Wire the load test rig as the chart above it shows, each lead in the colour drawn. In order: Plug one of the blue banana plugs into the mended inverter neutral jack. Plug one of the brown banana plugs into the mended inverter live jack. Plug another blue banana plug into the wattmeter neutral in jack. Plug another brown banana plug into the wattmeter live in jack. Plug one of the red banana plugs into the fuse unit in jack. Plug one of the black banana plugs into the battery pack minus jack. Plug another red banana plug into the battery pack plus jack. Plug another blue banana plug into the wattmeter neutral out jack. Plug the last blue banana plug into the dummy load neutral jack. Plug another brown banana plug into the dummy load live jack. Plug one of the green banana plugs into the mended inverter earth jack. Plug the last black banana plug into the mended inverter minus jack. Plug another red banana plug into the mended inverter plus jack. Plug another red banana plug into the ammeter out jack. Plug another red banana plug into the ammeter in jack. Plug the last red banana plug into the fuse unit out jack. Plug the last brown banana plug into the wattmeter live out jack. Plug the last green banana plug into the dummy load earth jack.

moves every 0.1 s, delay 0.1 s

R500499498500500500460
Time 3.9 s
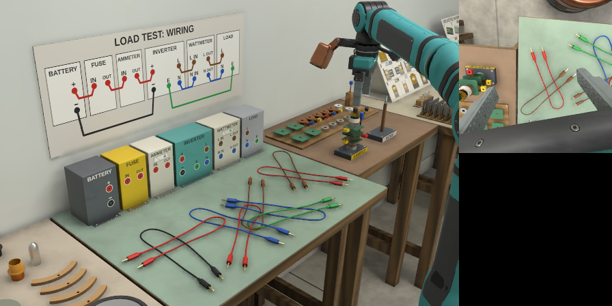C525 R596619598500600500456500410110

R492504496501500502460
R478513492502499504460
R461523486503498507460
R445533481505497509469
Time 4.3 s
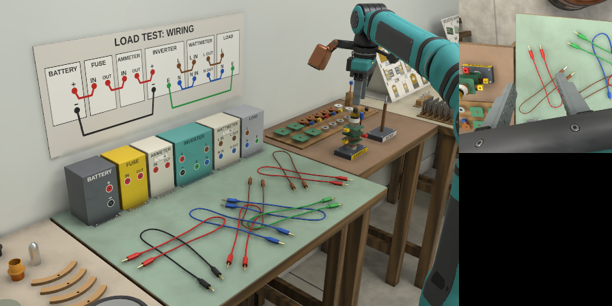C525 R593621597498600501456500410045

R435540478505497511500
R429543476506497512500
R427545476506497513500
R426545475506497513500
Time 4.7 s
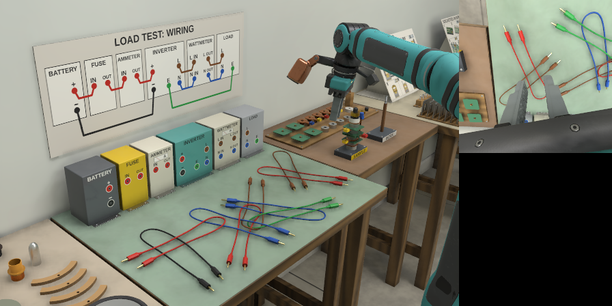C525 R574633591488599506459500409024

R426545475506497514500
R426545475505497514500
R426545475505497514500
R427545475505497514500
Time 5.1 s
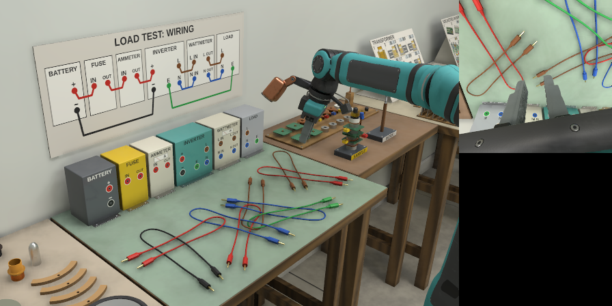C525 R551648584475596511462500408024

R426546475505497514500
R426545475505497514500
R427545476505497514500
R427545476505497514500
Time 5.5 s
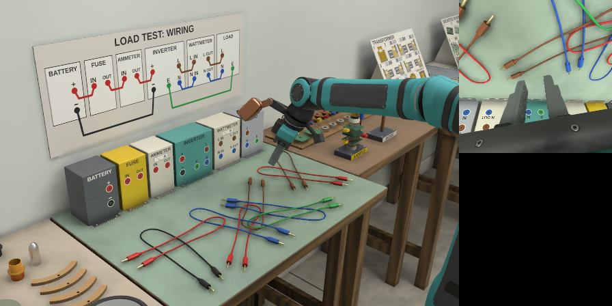C525 R529662577462591514465500406024

R432542477505497513500
R440537480504498511500
R456527485503498509500
R474516491
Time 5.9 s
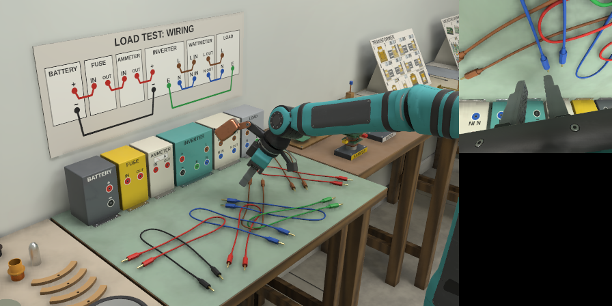C525 R508674570450585517467500405024

R488507495
hold
hold
hold
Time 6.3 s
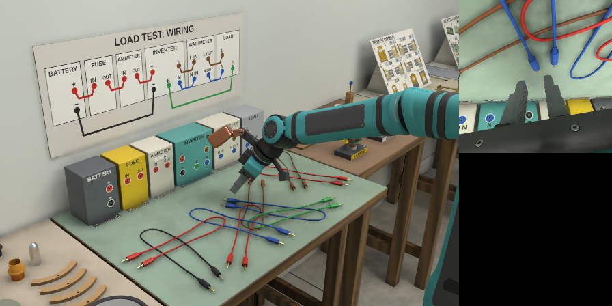C525 R504677568447583518468500405024

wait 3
R501498499
hold
hold
R501498499
hold
hold
R499509500499496497500
R497519501499492495500
R496529501499491495500
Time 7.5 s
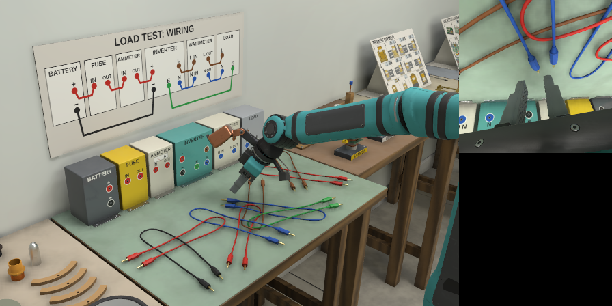C525 R504677568447583517469500405024

R497531501
R499524499
hold
hold
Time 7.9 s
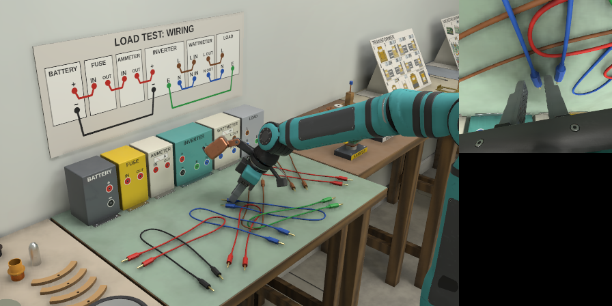C525 R503686569449585513476500403024

R501501499500500500476
hold
hold
hold
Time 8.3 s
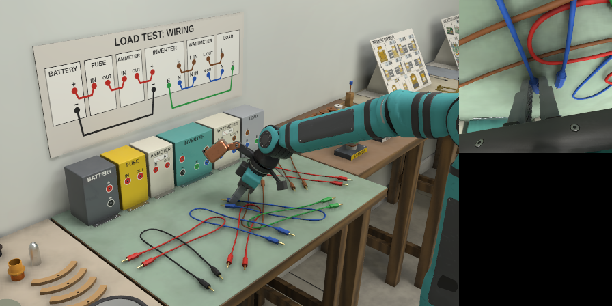C525 R503688568449585512476500403011

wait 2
R500485507500503500500
R499471517500508500500
R496465540500519501500
R493470562501530501500
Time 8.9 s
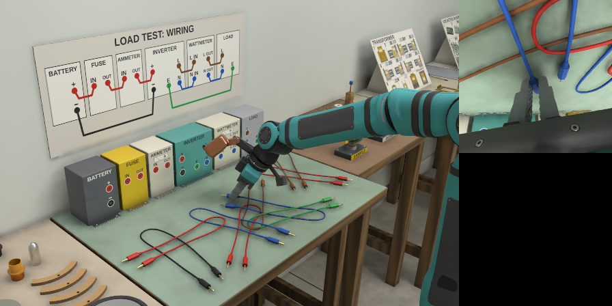C525 R502684571450585514472500404011

R488481579501537502500
R483490584502538502500
R479496574503530502500
R477500557503520501500
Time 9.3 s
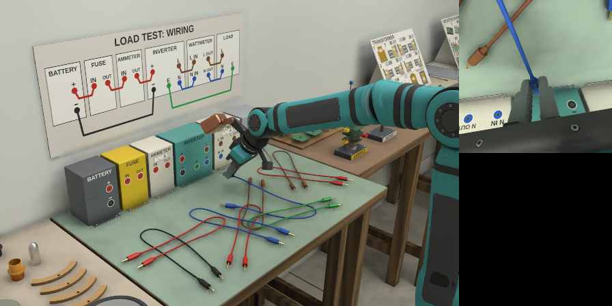C525 R499678594457585531441499420011

R482501536
R489500518
R496499507501502501500
hold
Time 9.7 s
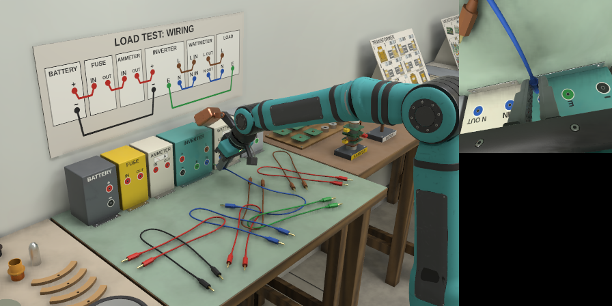C525 R493678605461584538431500428011

hold
R500499499
hold
R498499500
R497499502
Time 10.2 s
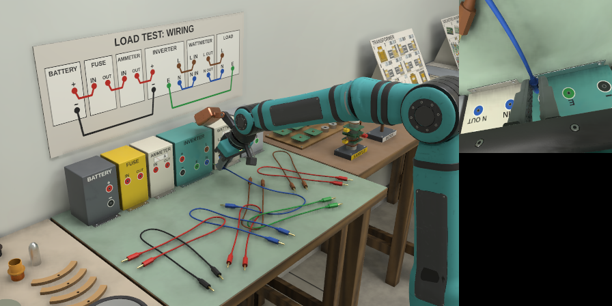C525 R493678606461584538430500428011

R495499503
R494499504
R494499504
R494499504
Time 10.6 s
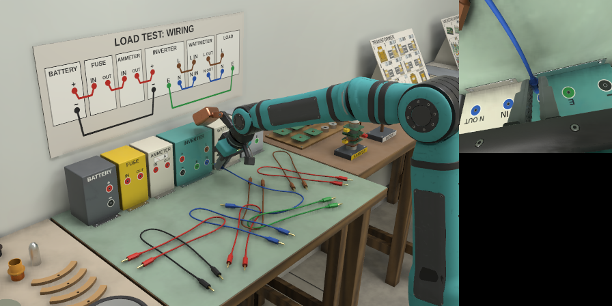C525 R491679607461584538430500428011

R494499504
R494499504
R495499505
R495499505
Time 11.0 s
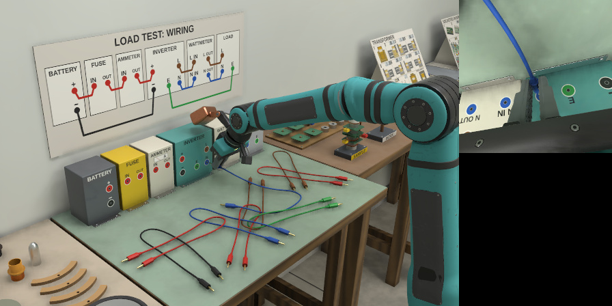C525 R490679608461584538430500428011

R495499505
R494499505
R494498505
R492498507
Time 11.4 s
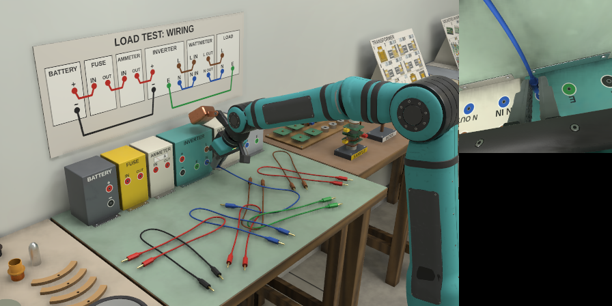C525 R489679610461584537430500428011

R491499508
R500499500500500500500
R500499500502500502500
hold
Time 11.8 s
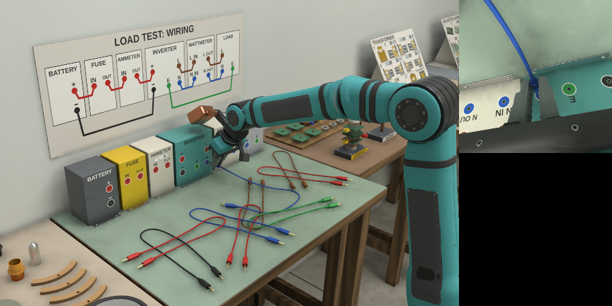C525 R489679610463586536430500428011

hold
R499499500
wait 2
R500499499501500501500
R501499497
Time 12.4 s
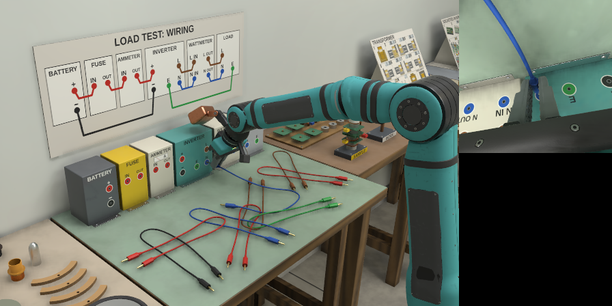C525 R489679610462585537430500428011

R501499496502499502500
R501499494502499503500
hold
hold
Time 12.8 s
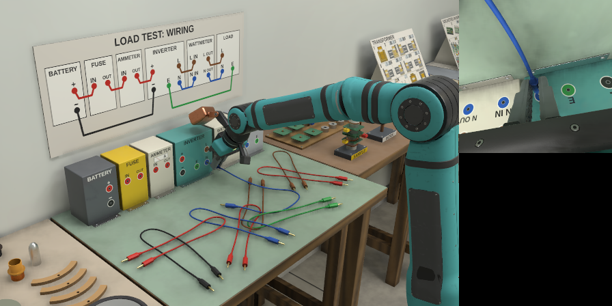C525 R489679609460583538431500428011

hold
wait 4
R501498498
hold
hold
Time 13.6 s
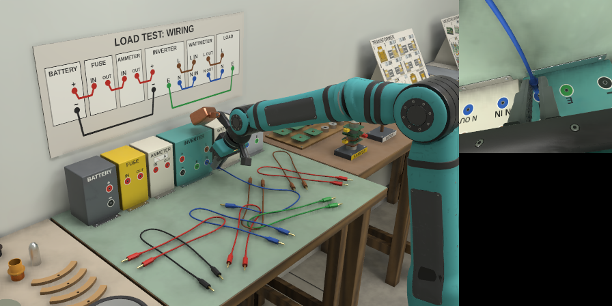C525 R489679608459583539431500428011

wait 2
R500498499
R499498500
R498498502
R496498504
R495498505
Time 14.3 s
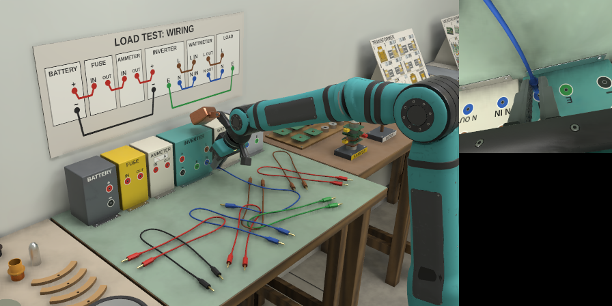C525 R489679608459583539431500428011

R495499505
R495499505
R494498504
R494498505
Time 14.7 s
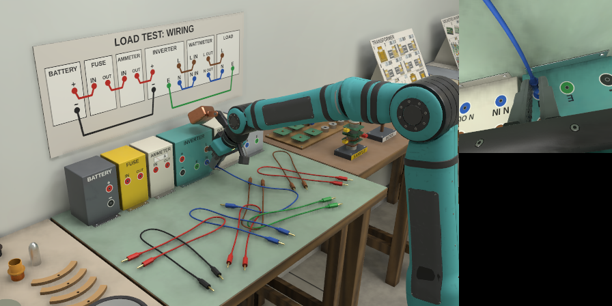C525 R487679610459583539431500428011

R493498505
R493498505
R493498505
R492498506
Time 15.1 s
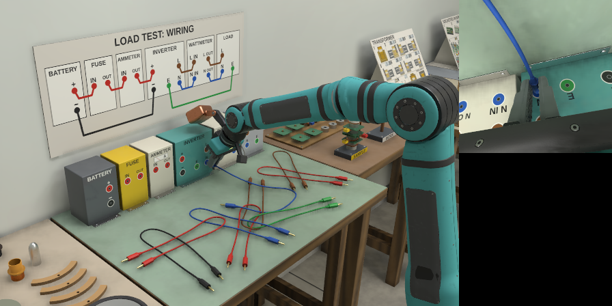C525 R486679611460583538431500428011

R491499508
R491499508
R491498508
R500499499500500500500
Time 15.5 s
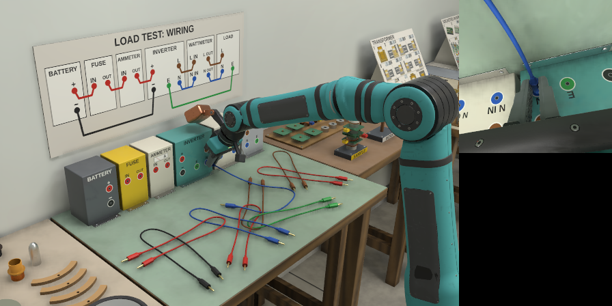C525 R485679612460584538431500428011

R500499499502500501500
R500499499502500502500
hold
hold
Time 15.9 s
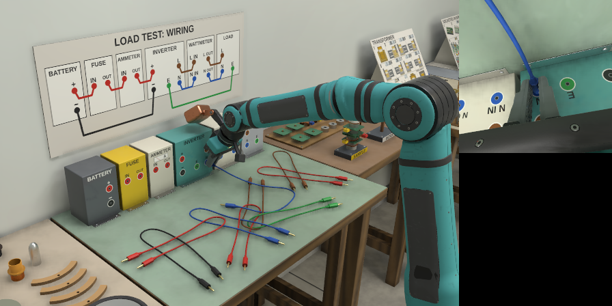C525 R485679612460583538431500428011

hold
R499498500501500501500
R497498501
R496498503
R494498505
R492498506502499501500
R491498508
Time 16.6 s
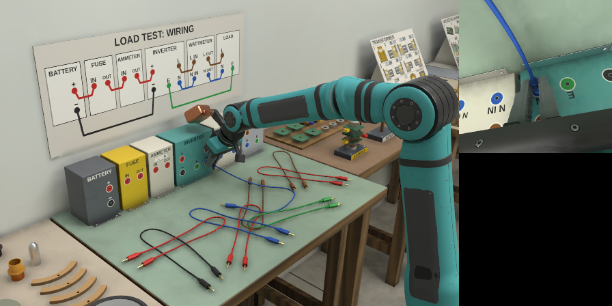C525 R485679612460584538431500428011

R489498510
R500499500501500501500
hold
hold
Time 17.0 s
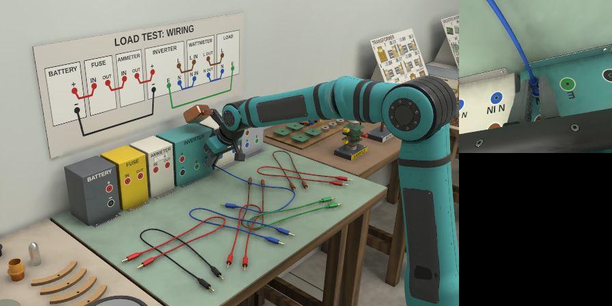C525 R485679612461585537431500428011

hold
hold
hold
R501498499500500500500
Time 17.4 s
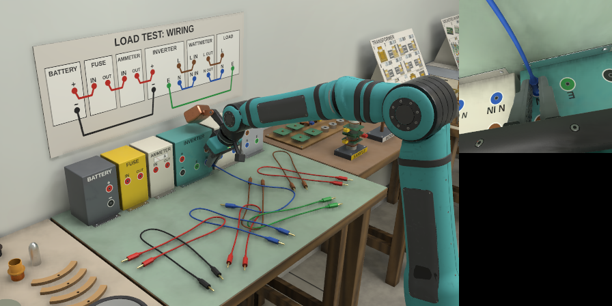C525 R485679612460584538431500428011

hold
hold
hold
R501498499500500500513
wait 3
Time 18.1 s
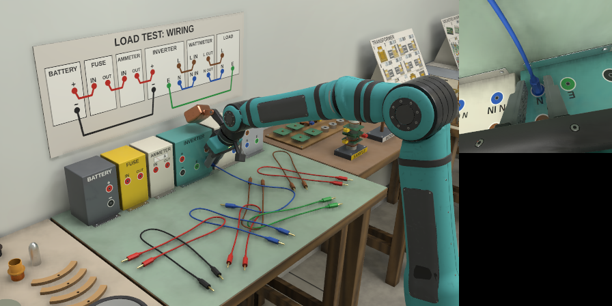C525 R485679612460584537431500428024

R501498498
R507489493502501502500
R515479486502503502500
R529475478500512500500
R541478474498523498500
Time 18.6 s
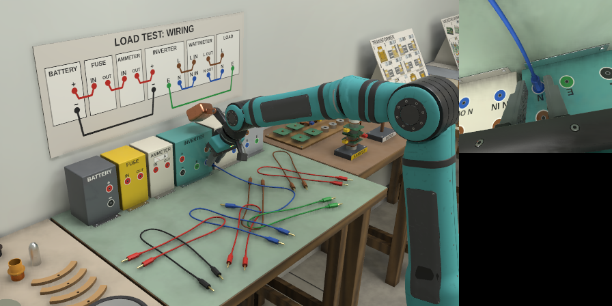C525 R487676610460583539430500429024

R548491475495533496500
R550500478494539496500
R550508481492543496500
R549510483492544496500
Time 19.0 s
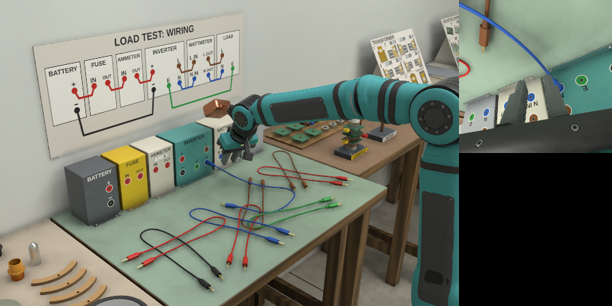C525 R501673603476586545411499454024

R545510485492540497500
R538509486493534498500
R527506490496524499500
hold
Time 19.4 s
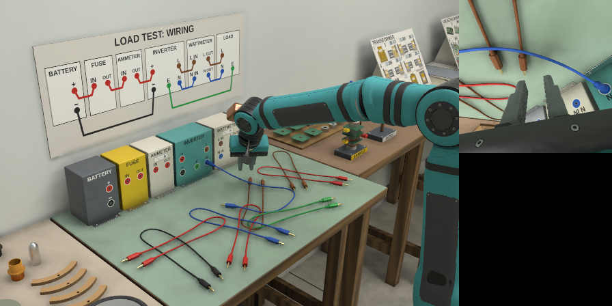C525 R514676599496590543400499494024

R507500497499506499500
hold
R501499499
hold
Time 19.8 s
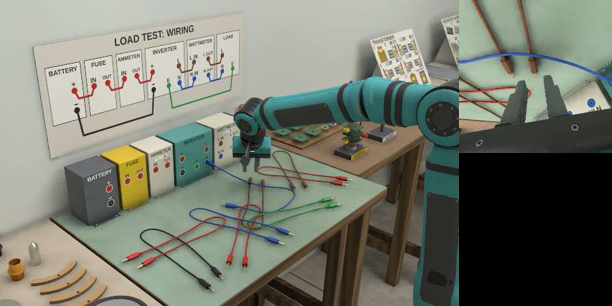C525 R516677598500591542400499502024

hold
hold
R500499499
R500499500
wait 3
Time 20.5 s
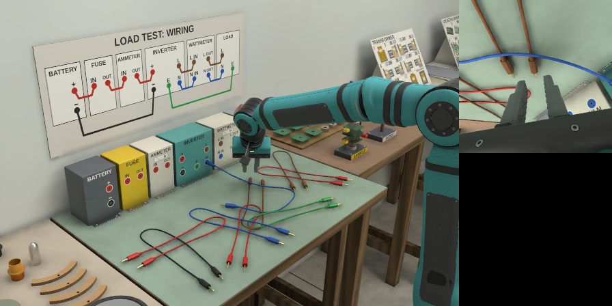C525 R516677598501591542400500502024

R500509501500504500497
R500520502500507500500
R500529502500508500500
R500530501
R501522499
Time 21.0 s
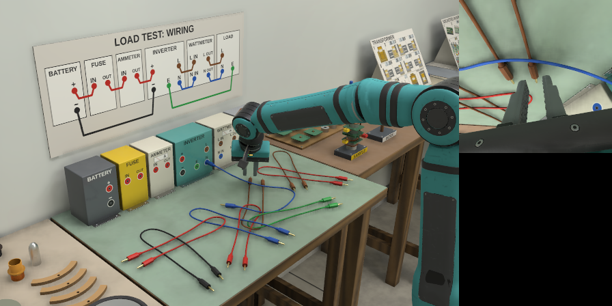C525 R516682599503591542400500507021

hold
R501504499
R501500499500500500479
hold
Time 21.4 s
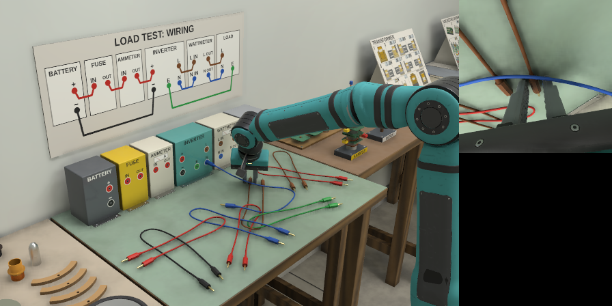C525 R516688599504591542400500509021

hold
hold
hold
hold
